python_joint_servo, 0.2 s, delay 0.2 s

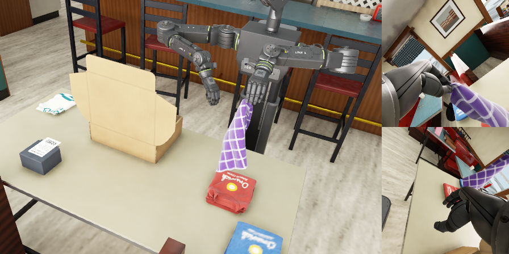R joints 84 77 -93 144 74 -49 12, 351 -157 231, 0 0 -100, 53 85 0, 45, tips 13 11 105, 17 68 106, 4 68 105, -10 69 102, -23 70 91. L joints 114 29 -100 100 52 -71 80, 625 62 442, 41 0 -91, -91 -1 -41, 0, tips 12 -30 105, 17 -40 105, 3 -42 105, -10 -38 102, -23 -40 92. Torso joints 788. Base. Camera 1671 240 1031, -77 -28 -58, -40 91 9
right.servo_j([1.465, 1.338, -1.631, 2.506, 1.296, -0.857, 0.212])
right.gripper.move(0.045)
right.move_thumb(0.013, 0.011, 0.105)
right.move_index(0.017, 0.068, 0.106)
right.move_middle(0.004, 0.068, 0.105)
right.move_ring(-0.010, 0.069, 0.102)
right.move_little(-0.023, 0.070, 0.091)
left.servo_j([1.996, 0.511, -1.742, 1.739, 0.900, -1.238, 1.402])
left.gripper.move(0.000)
left.move_thumb(0.012, -0.030, 0.105)
left.move_index(0.017, -0.040, 0.105)
left.move_middle(0.003, -0.042, 0.105)
left.move_ring(-0.010, -0.038, 0.102)
left.move_little(-0.023, -0.040, 0.092)
torso.move(0.788)
base.move(0.000, 0.000, 0.000)

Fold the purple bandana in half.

right.servo_j([1.467, 1.338, -1.630, 2.506, 1.298, -0.858, 0.211])
right.move_thumb(0.013, 0.010, 0.105)
right.move_index(0.018, 0.068, 0.106)
right.move_middle(0.003, 0.068, 0.105)
left.servo_j([2.157, 0.560, -1.860, 1.960, 0.961, -1.269, 1.562])
left.move_thumb(0.015, -0.055, 0.094)
left.move_index(0.016, -0.027, 0.099)
left.move_middle(0.004, -0.035, 0.102)
